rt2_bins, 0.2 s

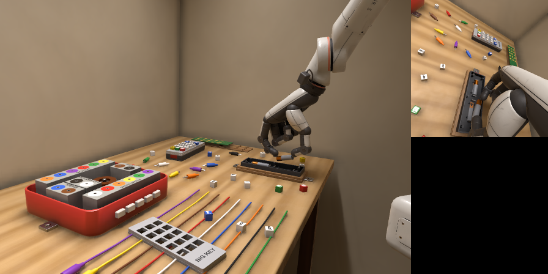R 593 77 52, -16 -8 -98, 89 41 -17, 25, tips 23 35 155, 23 99 158, 9 64 89, -15 61 80, -31 59 72. Base. Camera -106 559 281, 92 -32 -21, -32 -95 3

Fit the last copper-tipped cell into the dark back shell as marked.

0 128 128 126 133 118 142 236 128 128 128 128 128 128 128 128 128 128 128 128 128 128 128 128 128 128
